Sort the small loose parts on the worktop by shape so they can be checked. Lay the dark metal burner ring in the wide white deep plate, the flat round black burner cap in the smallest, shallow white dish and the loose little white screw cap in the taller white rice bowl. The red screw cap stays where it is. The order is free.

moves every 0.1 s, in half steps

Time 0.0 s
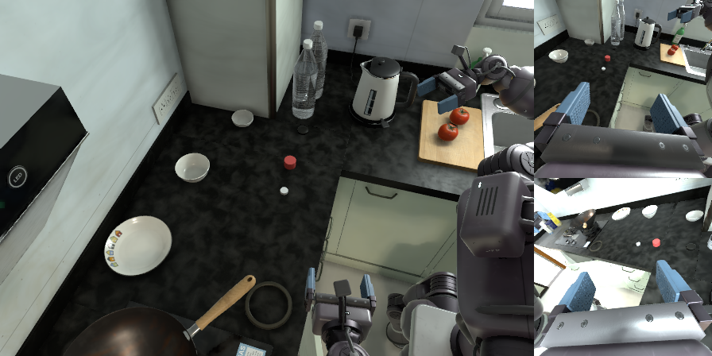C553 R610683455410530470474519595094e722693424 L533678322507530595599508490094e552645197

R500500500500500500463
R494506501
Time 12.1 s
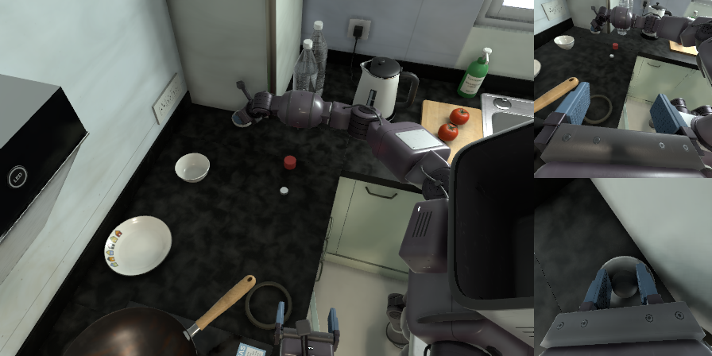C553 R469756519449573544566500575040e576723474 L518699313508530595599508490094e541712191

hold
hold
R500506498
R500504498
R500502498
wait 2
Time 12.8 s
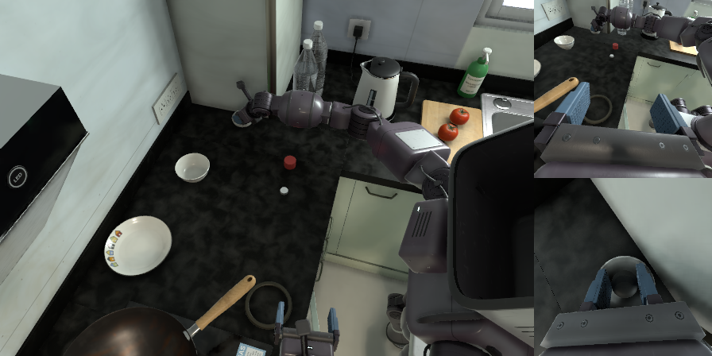C553 R469756519449574544566500575040e576723474 L518699313508530595599508490094e541712191

R500502500500500498510
R500502500500500500504
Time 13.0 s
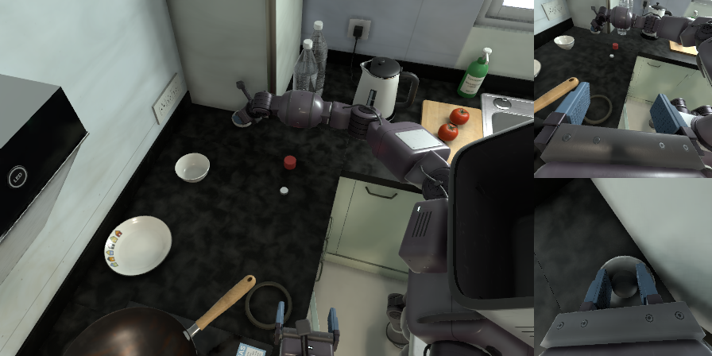C553 R469756519449574544566500575040e576723474 L518699313508530595599508490094e541712191

R500502500500500500500
hold
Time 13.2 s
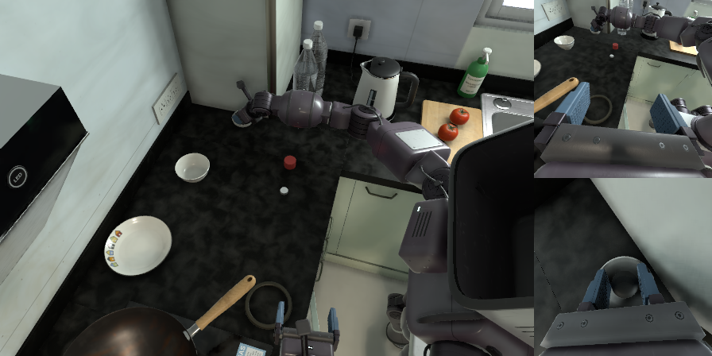C553 R469756519449574544566500575044e576723474 L518699313508530595599508490094e541712191

hold
hold
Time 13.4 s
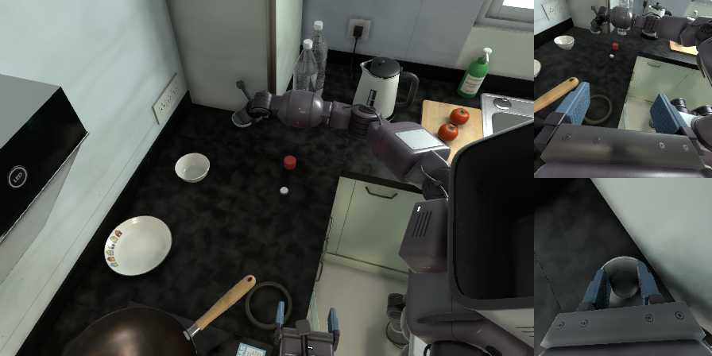C553 R469756519449574544566500575043e576723474 L518699313508530595599508490094e541712191

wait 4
R500504500500500500492
hold
hold
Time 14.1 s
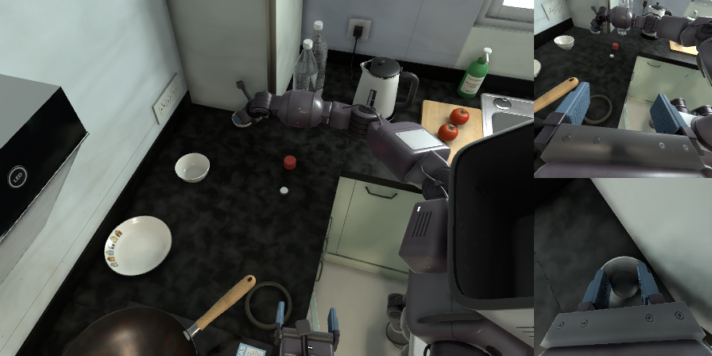C553 R469756519449574544566500575043e576723474 L518699313508530595599508490094e541712191

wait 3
R500502500
R500500500
R500498500
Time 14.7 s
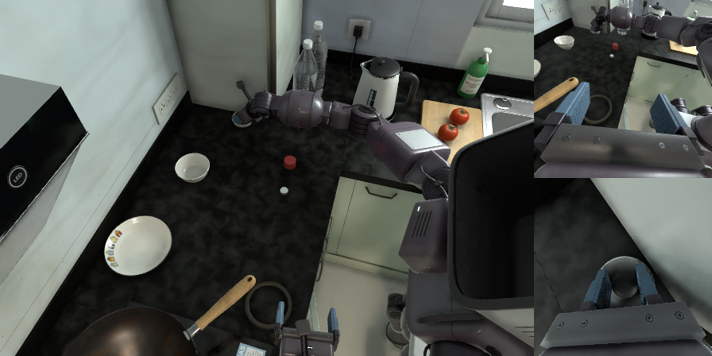C553 R469756519449574544566500575040e576723474 L518699313508530595599508490094e541712191

hold
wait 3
R500498500
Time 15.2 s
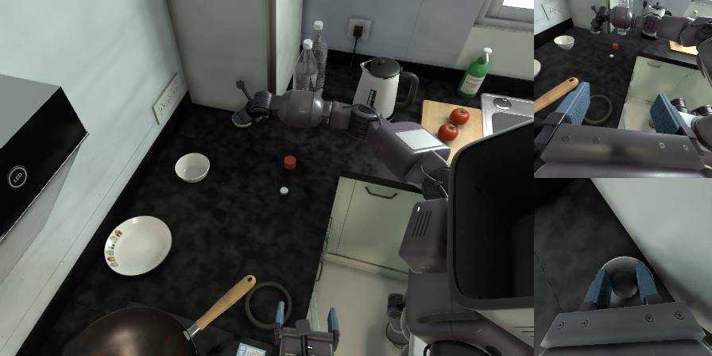C553 R469756519449574544566500575040e576723474 L518699313508530595599508490094e541712191

hold
hold
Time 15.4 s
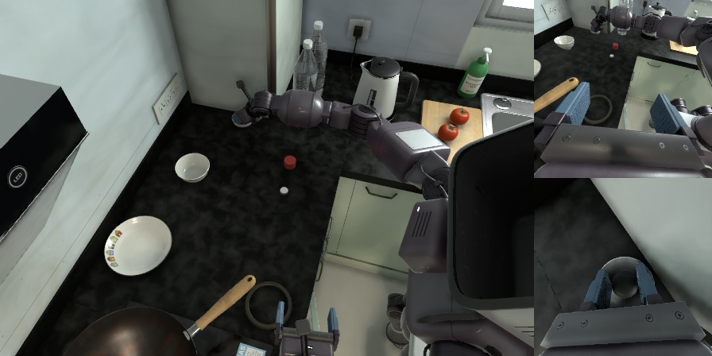C553 R469756519449574544566500575040e576723474 L518699313508530595599508490094e541712191

hold
R500500500500500500510
R500500500500500500504
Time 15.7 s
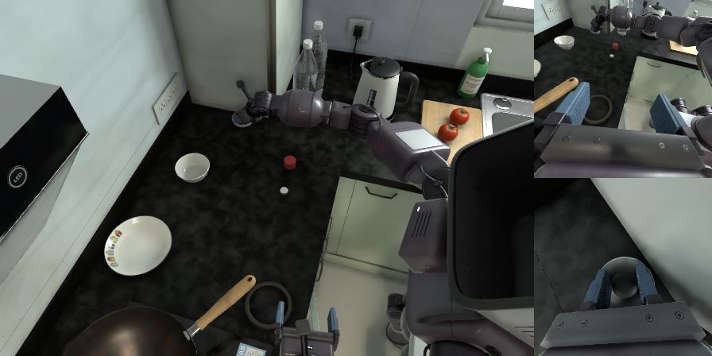C553 R469756519449574544566500575040e576723474 L518699313508530595599508490094e541712191

hold
hold
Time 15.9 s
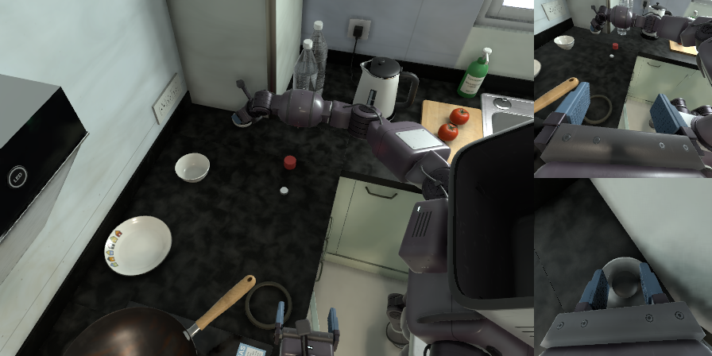C553 R469755519449574545566500575047e576723474 L518699313508530595599508490094e541712191

hold
hold
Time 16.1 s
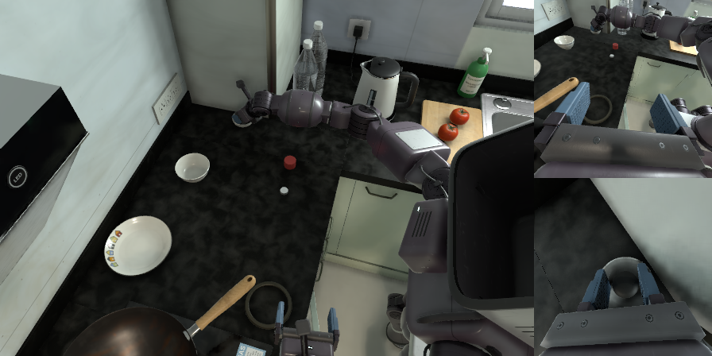C553 R469756519449574544566500575044e576723474 L518699313508530595599508490094e541712191

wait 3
R500502500
R500504500
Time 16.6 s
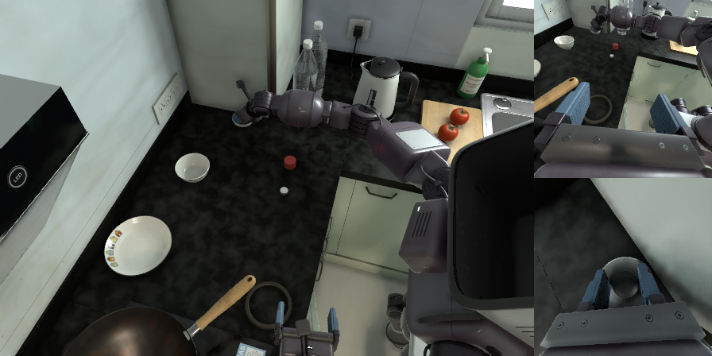C553 R469756519449574544566500575044e576723474 L518699313508530595599508490094e541712191

hold
hold
R500502500500500498497
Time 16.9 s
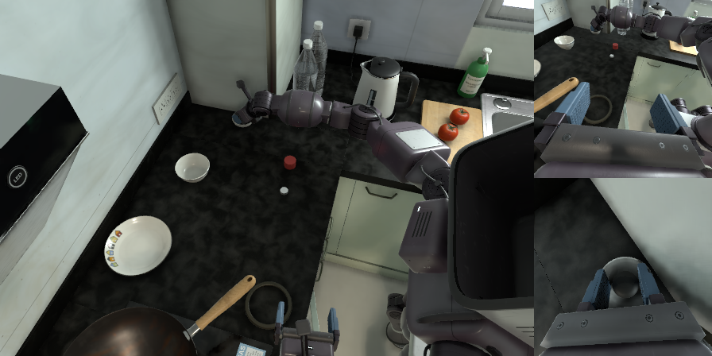C553 R469756519449574544566501575044e576723474 L518699313508530595599508490094e542712191

R500496500
R500486500
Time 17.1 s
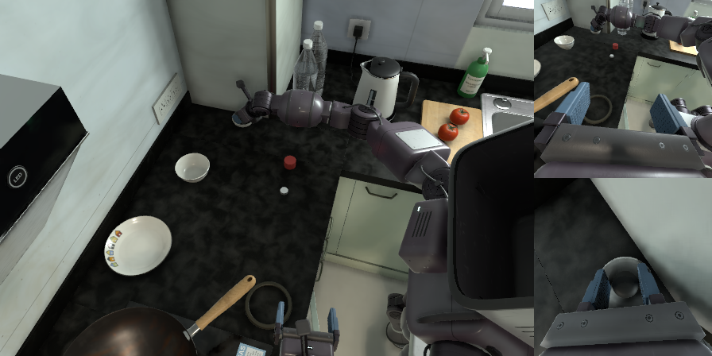C553 R469756519449574544566500575044e576723474 L518699313508530595599508490094e541712191

R500474498
R506460487
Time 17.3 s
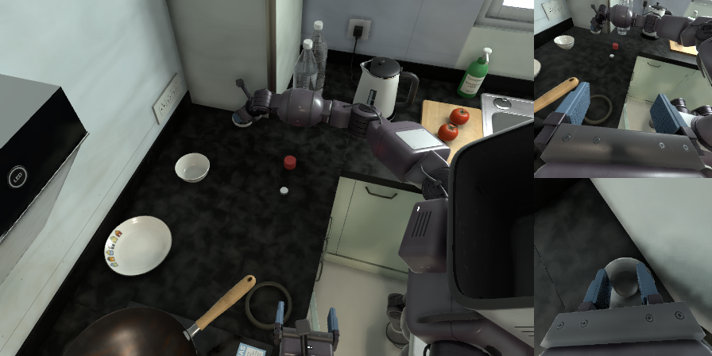C553 R469753518449574544566500575041e576722474 L518699313508530595599508490094e541712191

R515454472500500500511
R528462445500496500500
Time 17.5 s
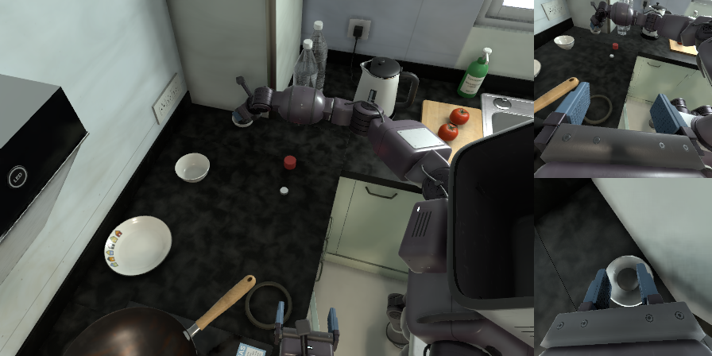C553 R470749516449574544566500575041e578720476 L518699313508530595599508490094e541712191

R539474420498492498500
R545488402497484494500
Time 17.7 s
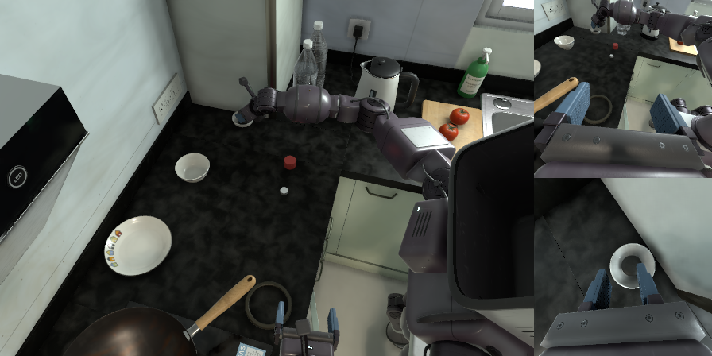C553 R474746508448574543564500577042e584718478 L518699313508530595599508490094e541712191

R546494399497476492500
R546500399495472489500
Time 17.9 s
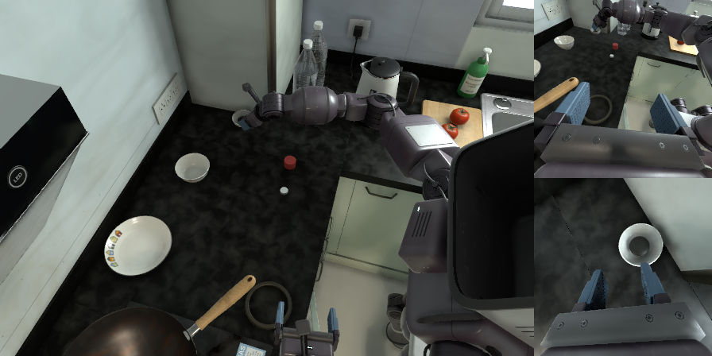C553 R479745498447576539558499582052e589716480 L518699313508530595599508490094e541712191

R548502399495472489500
R548504397495474489500
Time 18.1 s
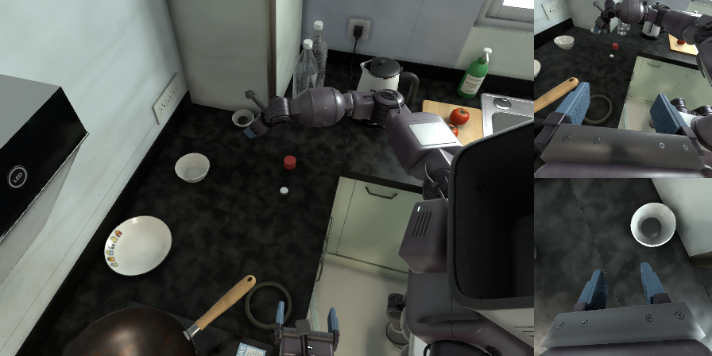C553 R483745488447578533550498587052e594713482 L518699313508530595599508490094e541712191

R548504397495474491500
R546506399493472491500
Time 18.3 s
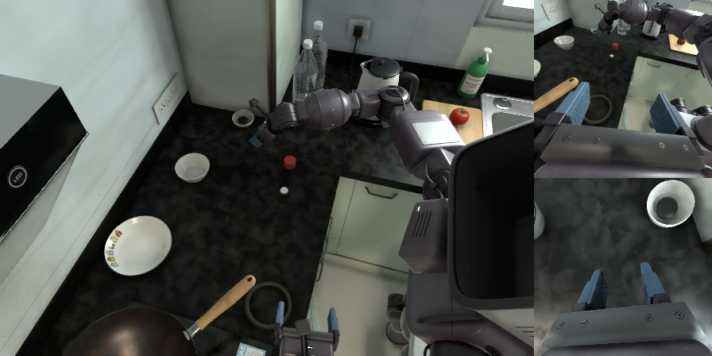C553 R488745478447580527542497591052e598710483 L518699313508530595599508490094e541712191

R548508399493472489500
R548508397495472489500
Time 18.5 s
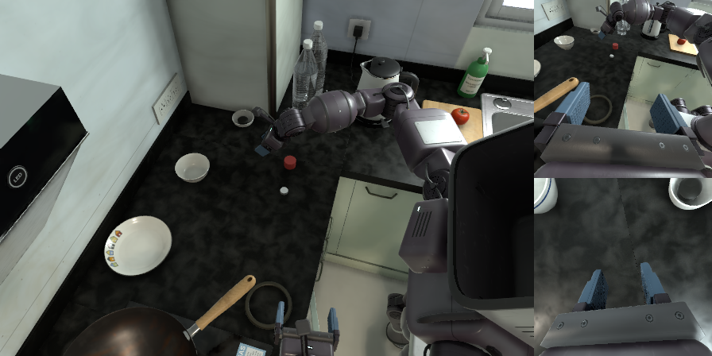C553 R493746468447582520533498594052e600708483 L518699313508530595599508490094e541712191

R548510397495472489500
R548512397495472491500
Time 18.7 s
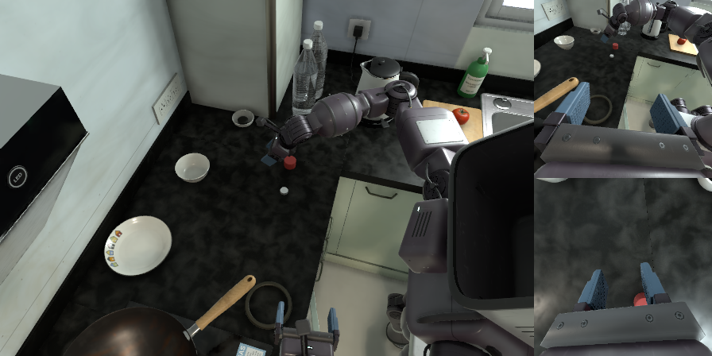C553 R498747457448584515524498597052e602707484 L518699313508530595599508490094e541712191

R547514401495474491500
R545516406495478491500
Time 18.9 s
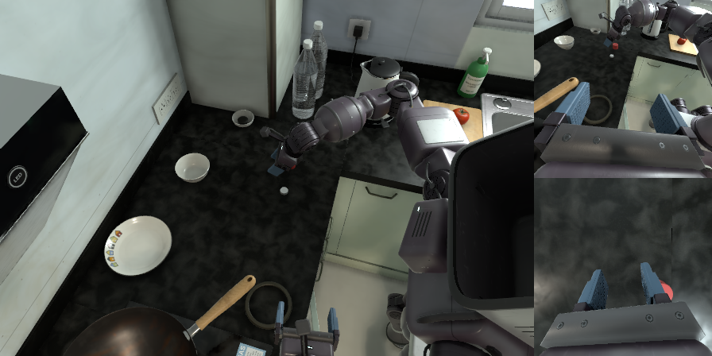C553 R503748447450586509515499599052e603707484 L518699313508530595599508490094e541712191

R538518416497484494500
R527518437496490496500
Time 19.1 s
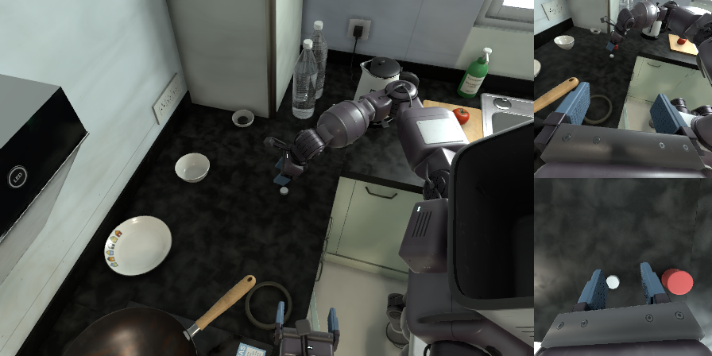C553 R507750439451587505509499600052e602708484 L518699313508530595599508490094e541712191

R519512458
R508506481
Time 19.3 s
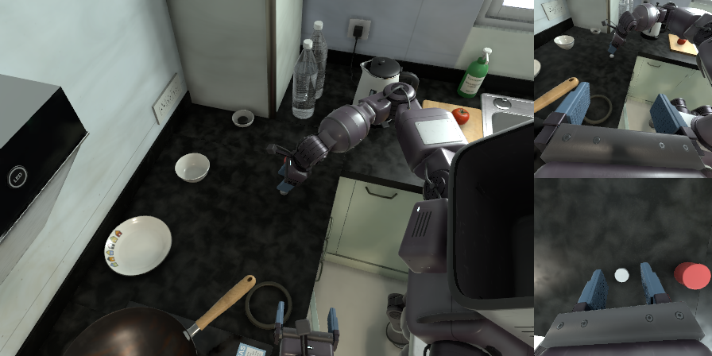C553 R509752434452588503507500600052e601709483 L518699313508530595599508490094e541712191

R503502492
R500502500
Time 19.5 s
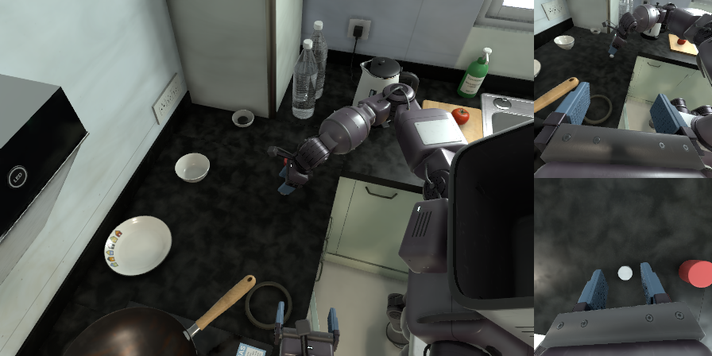C553 R509752433452588503507500600052e601710483 L518699313508530595599508490094e541712191

hold
R500500500
Re498490500
